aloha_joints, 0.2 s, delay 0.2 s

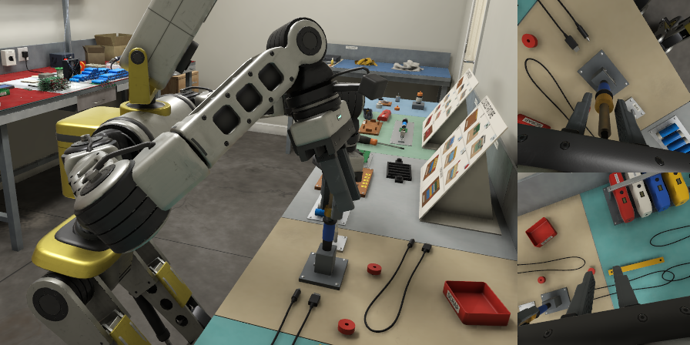R joints 106 56 -65 100 -96 111 51, 469 -304 268, 42 -8 -91, -19 -98 -1, 28. L joints 102 0 -83 71 -81 101 -77, 443 -60 141, 0 0 -100, -51 86 0, 35. Torso joints 276. Base. Camera 465 -912 517, -18 92 -35, 98 21 5
[1.783, 0.004, -1.448, 1.245, -1.406, 1.757, -1.337, 0.32, 1.845, 0.974, -1.135, 1.738, -1.669, 1.938, 0.898, 0.25, 0.276, 0.000, 0.000, 0.000]

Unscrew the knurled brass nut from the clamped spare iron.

[1.758, 0.004, -1.411, 1.252, -1.442, 1.781, -2.228, 0.32, 1.845, 0.973, -1.135, 1.738, -1.669, 1.938, 0.898, 0.25, 0.276, 0.000, 0.000, 0.000]
